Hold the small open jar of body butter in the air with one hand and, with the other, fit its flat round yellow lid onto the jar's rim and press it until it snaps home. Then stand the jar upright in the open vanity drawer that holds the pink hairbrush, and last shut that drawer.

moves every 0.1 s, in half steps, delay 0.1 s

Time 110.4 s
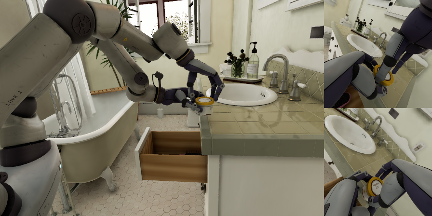C519 R537554419502600497598499521063t517512637i526590638m506594638r485584634 L536561419578542453447503415055t517484637i526412638m505413638r489472571

R497502501
hold
hold
Rt502523497r500499500
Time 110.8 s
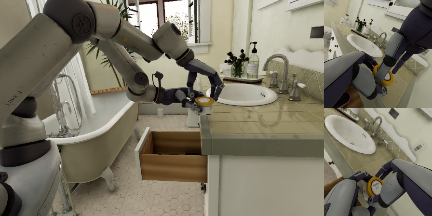C519 R537554419502600497598499521063t518512637i526590638m506593638r485584634 L536561420578542453447503415055t517484637i526412638m505413638r489472571

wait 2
R500496500
R500488500 L500500500
R499478502 L506506500
R499474502 L513514498
R500474500 L525526496
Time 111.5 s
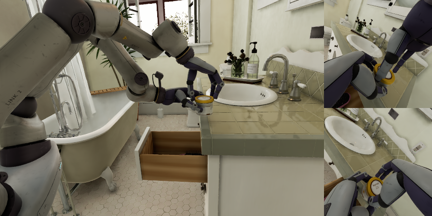C519 R537552419502600497598499521063t518512637i526590638m505593638r485584634 L536561419578542453447504415055t517484637i526412638m506413638r489472571

R501476498 L531534495
R501482498 L524534497
R500488500 L515528499
L509522499
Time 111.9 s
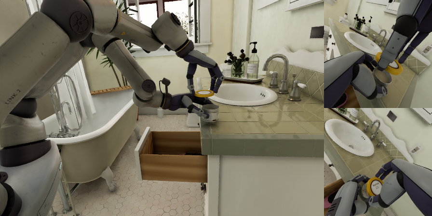C519 R537547419502600497598499521063t518512637i526590638m506593638r485584634 L542567419577542453447504415055t517484637i526412638m505413638r489472571

L504514499
R500500500 L500506500
hold
hold
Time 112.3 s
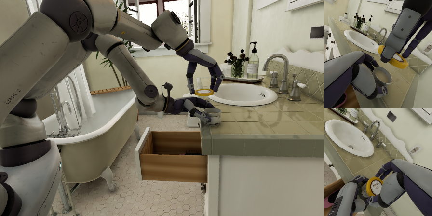C519 R537546419502600497598499521063t518512637i526590638m505593638r485584634 L543571418578542453447504415055t517484637i526412638m506413638r489472571

Lt502469493i499515498m500515496
Rt500523497r500501500 L500502500t501489499i500505500m500505499
Lt500501500i500499500m500499500
Lt500501500i500499500m500499500
L498504499t500501500i500498500m500498500
L499506497502500501500t500501500i500498500m500498500
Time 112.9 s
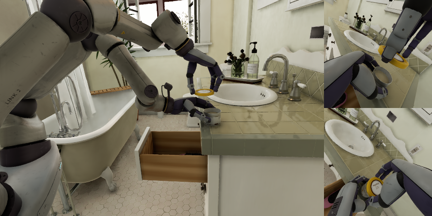C519 R537546419502600497598499521063t517512637i526590638m505594638r485584634 L543571418578542453447504415060t517487637i526410638m506411638r489472571

Rt502522498r500499500 L499508497504500501500t500506500i501495500m500495500r500500503
Lt499508500i501492500m500492500r500499509
L500502500t499506500m500494500r500499512
Lt499502500i500498500m500498500r500498510
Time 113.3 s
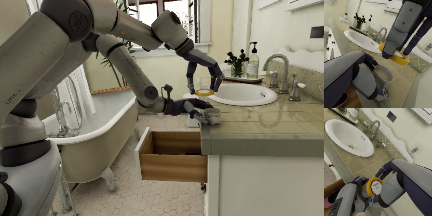C519 R537546419502600497598499521063t517512637i526590638m506594638r485584634 L543572418577544454447505415071t517492637i527404638m506406638r489472574

Lt500499500i500502500m500501500r500498508
Li500503500
Li500503500m500503500r500499504
Lt500496500i499506500m500505500
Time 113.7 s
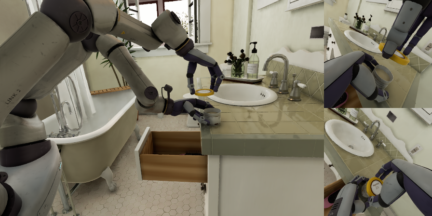C519 R537546419502600497598499521063t517512637i526590638m505594638r485584634 L543572418577544454447505415073t517493637i527403638m506404638r489470586

Lm500505500
Li499505500m500505500
Lt500497500i500505500m500505500
Lt500497500i500499500m500505500
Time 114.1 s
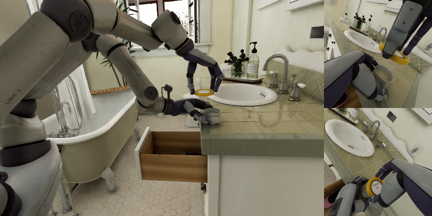C519 R537546419502600497598499521063t517512637i526590638m506594638r485584634 L543572418577544454447505415064t517490637i526409638m505410638r489469588

Lt500496500i500498500m500505500
Lt500501500i500501500m500501500
Lt500486498i499509499m500507498r500501498
L500502500t501471495i499516498m500514496r500502495
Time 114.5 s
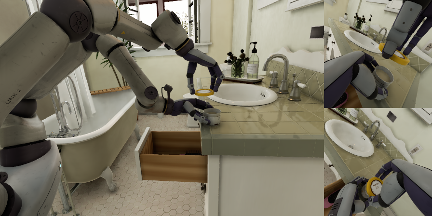C519 R537546419502600497598499521063t517512637i526590638m505594638r485584634 L543572418577544454447505415061t517489637i526409638m505413638r489469588

Lt503460491i498520497m500519494
Lt503462491m500519494r500501495
Lt503460489i498522496m500522493r500501495
L500500500r500501495
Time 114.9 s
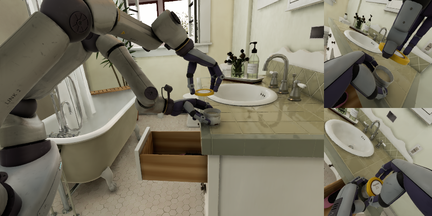C519 R537546419502600497598499521063t517512637i526590638m505594638r485584634 L543572418577544454447505415055t517486637i526413638m506415637r489471583

Lr500501495
Lr500501495
Lr500501495
Lr500500495
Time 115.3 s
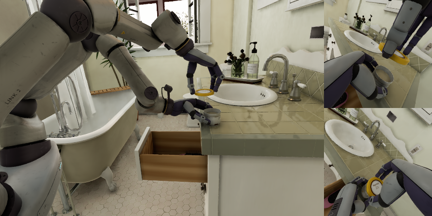C519 R537546419502600497598499521063t517512637i526590638m505594638r485584634 L543572418577544454447505415055t517486637i526414638m505415637r489472576

hold
hold
L500496500
R503498499 L500490500
R506496500 L497482501
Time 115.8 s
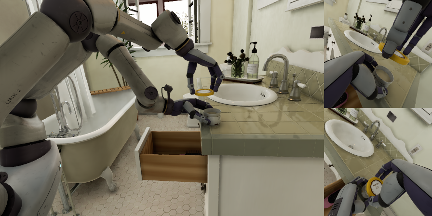C519 R537546419502600497598499521063t517512637i526590638m505594638r485584634 L543572418577544454447505415055t517485637i526414638m506415637r489472572

R508494501 L493474502
R509494499 L484468505
R511492497t503523497 L477468505
R511494499499500502500 L477474507
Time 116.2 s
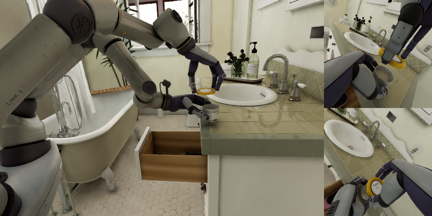C519 R538545419502600497598499521063t517512637i526590638m506594638r485584634 L541567419577544454447505415055t517485637i526414638m505415637r489472572

R509494499 L479480506
R506496500 L484488505
R504496499 L489492503
hold
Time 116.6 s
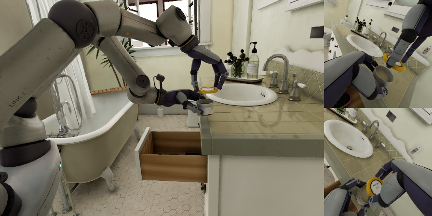C519 R540544419501600497598500521063t519512637i526591638m506593638r485584634 L536563420577544454447505415055t517485637i526414638m506415637r489472572

Rt501522497r500501500
hold
hold
R497502501498498499500
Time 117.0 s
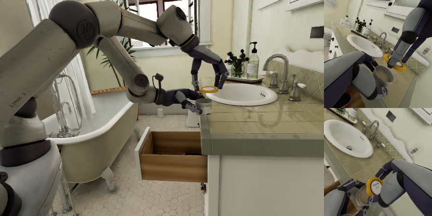C519 R541544419501600497598500521063t518512637i526591638m505593638r485584634 L536562420577544454447505415055t517485637i526414638m506415637r489472572

R493506502500494500500t500522497r500499500
R487512502500486500500 L500500500499500502500
R485516499500482500500
R485524501500484500500 L499498502
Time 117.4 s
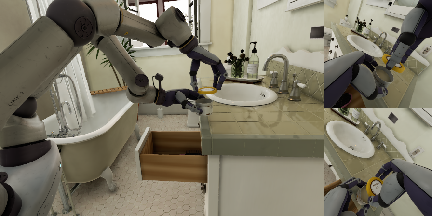C519 R539545419501600496597500526063t518512637i526591638m506594638r485584634 L536563420577544454447504415055t517485637i526414638m505415637r489472572

R487528500502486501500 L499498502502500501500
R491526501
R498518499
hold
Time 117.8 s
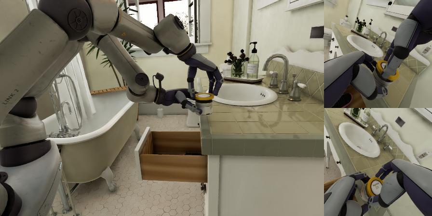C519 R536550419502600497593499536063t518512637i526591638m506594638r485584634 L535562420577545454447505415055t517485637i526414638m506415637r489472572

R501504498
hold
hold
R502504501
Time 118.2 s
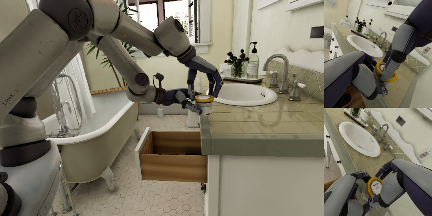C519 R536552419502600497594499535063t518512637i526591638m505594638r485584634 L536562420577545454447505415055t517485637i526414638m506415637r489472572

R501508503
R501508503
R501506503 Lt502460490m500521494r500500499
R500504500
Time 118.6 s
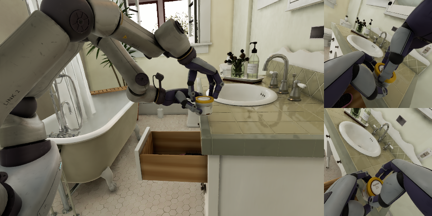C519 R537553420502600497594500535063t518512637i526591638m506594638r485584634 L536562420577545454447505415055t517485637i526414638m506415637r489472572

R496502499
hold
R501502498
hold
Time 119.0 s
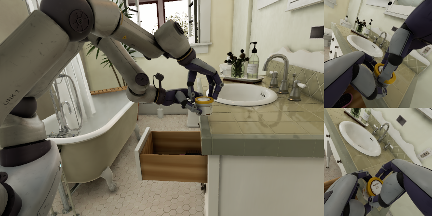C519 R536553420502600497594499535063t518512637i526591638m506594638r485584634 L536563420577545454447505415055t516486637i526414638m506415638r489472571

R503502499
R502504501
R500506500
hold
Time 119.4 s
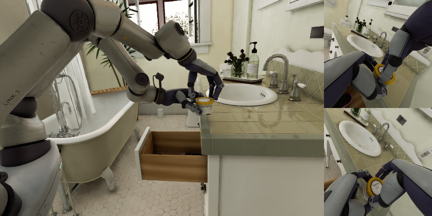C519 R537554419502600497594500535063t518512637i526590638m506593638r485584634 L536562420577545454447505415055t516486637i526414638m506415638r489472571

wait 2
R499504502 L500496500
R499508502 L500494500
R500512500 L500490500
R500514500 L501488498t505460489
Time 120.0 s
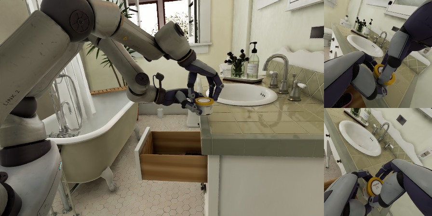C519 R537555419502600497594499535063t517512637i526590638m506593638r485584634 L536563420577545454447504415055t515485637i526414638m505415638r489472571

R500514500 L501488498
hold
L500488500
hold
R499514502t501528496i499485498m500492499r500501500
R499518502t503540491i499478496m500488497r499500500 L500484500t507460490m500522493
R500522500t503541490i499477496m500487497r500499500 L500482500
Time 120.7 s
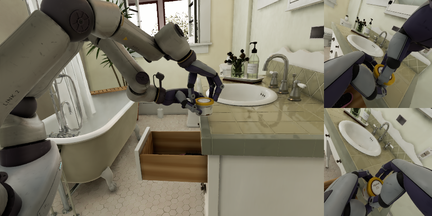C519 R537555419502600498594499535063t517512637i526590638m505593638r485584634 L536562420576546454447504415055t514485637i526414638m506414638r489472571

R500526500 L500478500
R500530500t503541491m500488498 L500474500t505460490
R498532499497498501500t503541490i498477496m500486498 L500472500
R500534500 L500472500
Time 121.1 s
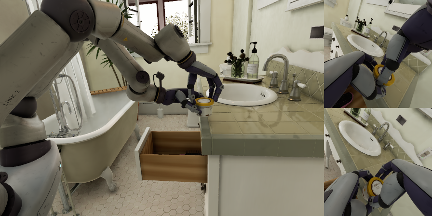C519 R537556419502600498594498535062t517512637i526589638m506592637r485584633 L535562420576546454447503415055t512485637i526414638m506414638r489472571

R500534500 L500470500
hold
R498526499 L500476500
R500520500 L500480500
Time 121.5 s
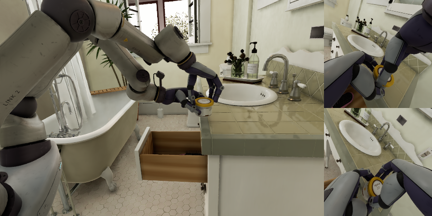C519 R537556419503600497593498535062t517511637i526588638m506591637r485584633 L535562420576546454447503415055t509485636i526414638m505413638r489472571

R500514500 L500484500
R497510501 L500490500
R497510501
hold
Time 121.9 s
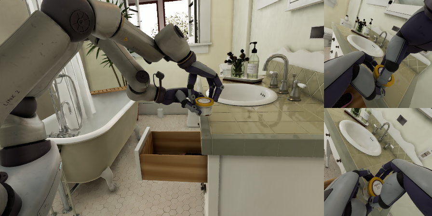C519 R537556419503600497593499536062t517511637i526588638m506592637r485584634 L535562420576546454447504415055t511485636i526414638m505414638r489472571

hold
R500502500t503538492i498480497m500487498r500498500
R500494500t502534494i499482497m500489498
R500492500t502531495i499483498r500499500 Lt506460490
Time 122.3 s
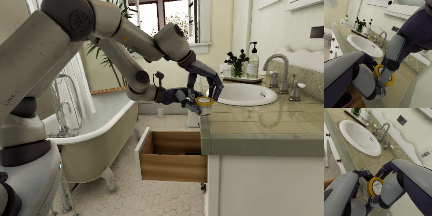C519 R537555419502600497593499536062t517512637i526589638m506592638r485584634 L535561420577545454447504415055t512485637i526414638m506414638r489472571

R500494500t502528496i499485498m500490499
Rt502527496
Rt502526497i499486499m500491499
R500500500t501525497
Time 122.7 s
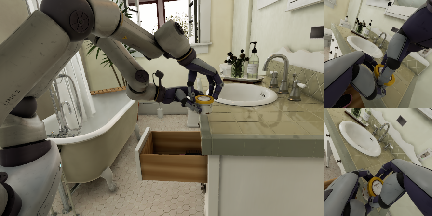C519 R537553419502600497593499536063t517511637i526589638m505592638r485584634 L536561420577545454447505415055t512485637i526414638m505414638r489472571

Rt501524497i499487498
Ri499487498 Lt504460489m500522493
R500498500t501523497
R500496500
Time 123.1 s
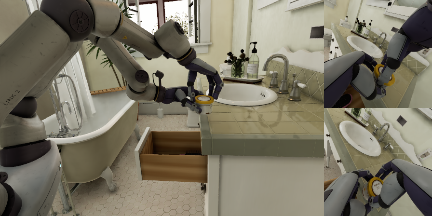C519 R537553419502600497593499536063t517511637i526589638m506592638r485584634 L536561420577545454447505415055t512485637i526414638m505414638r489472571

Rm500492498
hold
hold
R500504500t501511500i499494500m500496500r500501500 Lt503460490
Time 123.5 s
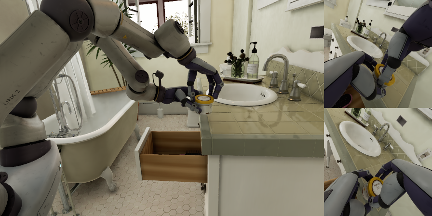C519 R537553419502600497593500536063t517511637i526589638m505592638r485584634 L536561420577545454447505415055t512485637i526414638m505414638r489472571

R500506500t500499500i500499500m500500501r500501500
R500506500i500501500m500501500
Rt500499500i500502500m500502500r500502500
Ri500503500m500503500r500503500
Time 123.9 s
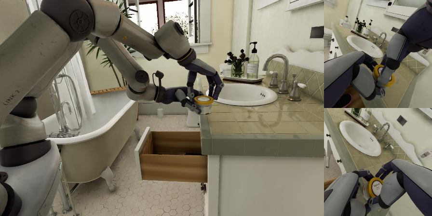C519 R536554419502600497593500536067t517508637i526590638m506593638r485585634 L535561420577545454447505415054t510485636i526415638m505414638r489472571

R500498500t500499500i500503500m500503500r500503500
R500492500t500495500i501506500m500505500r499510500
R500484500t499495500m500503500r499511500
R500480500t499497500m500501500 L500500500
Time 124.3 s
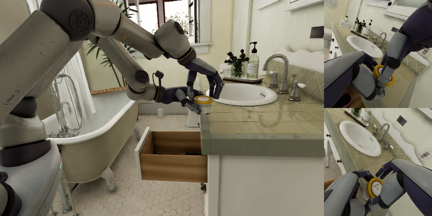C519 R537553419502600497593500536075t517505637i527595638m506598638r484592634 L535561420577545454447505415054t509485636i526415638m505414638r489472571

R500480500t499500500
R500488500t500502500
hold
hold
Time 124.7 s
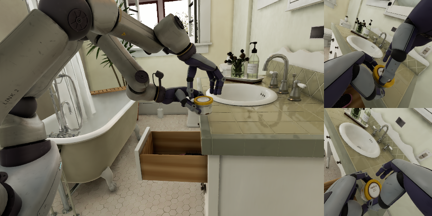C519 R536550419502600497593500536076t517505637i527597638m505598638r484598634 L535561420577545454447505415054t509485636i526415638m506414638r489472571

hold
R500500500500502500500t500505500i499495500m500494500r501494500
R501500498500504500500t500511500i499489500m500489500r501489500 L500500500497500501500
R501500498502506501500t500511500i499488500m500488500r501488500 L500500500495500503500
R501502498502510501500t500511500i499488500m500488500r501488500 L499498502495500503500
R499502497504512501500t500510500i499489500m500489500r501490500 L499500502493500502500t507460490i499519496
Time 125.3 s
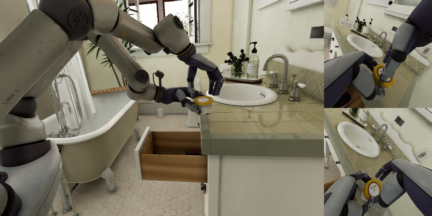C519 R537550419501600497594500533057t517514637i526587638m506588638r485588634 L536561420576545453447503415054t509485636i526415638m506414638r489472571

R499502497504512499500t500509500i499494500m500494500r500495500 L500500500493500502500
R499500496503512499500t500500499r500497500 L500500500493500502500
R499500497502510501500t500506499i500494499m500496499
R498500499502508501500t500502500i500499500m500498500 L499500502497500501500
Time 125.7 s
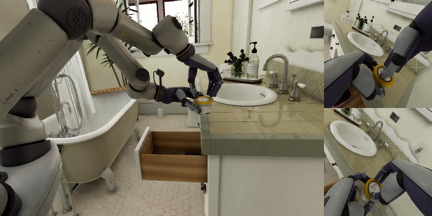C519 R536550419501600499597499524038t517524637i525578638m505578638r486579634 L535561420576543451447498415054t510485636i526415638m506414638r489472571

R500502500t500507499i500496499m500498499 L500500500497500501500
R500502500500502500500t500500501i500502500m500501500
hold
hold
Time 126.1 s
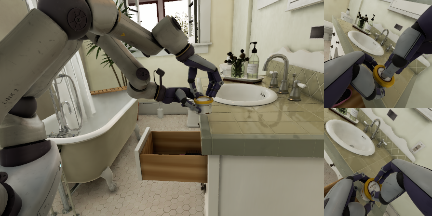C519 R536550418501600500598499521031t517528636i525574637m506576637r486578634 L536561420576543450447496415054t510485636i526415638m506414638r489472571

hold
R500502500
R500506500
R500510500 L500498500
R500510500 L500494500
